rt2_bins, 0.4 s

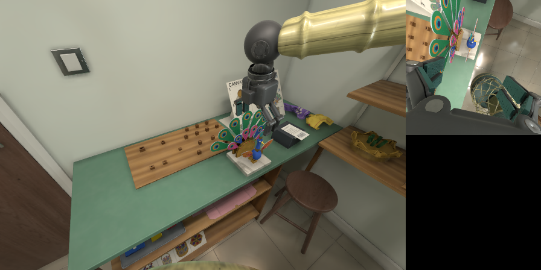R 573 -171 298, 10 -14 -99, -86 -51 -1, 112. Base. Head 0 39. Camera 136 -1 597, 78 0 -63, 0 -100 0

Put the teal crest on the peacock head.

1 128 128 128 128 128 128 0 128 128 128 128 128
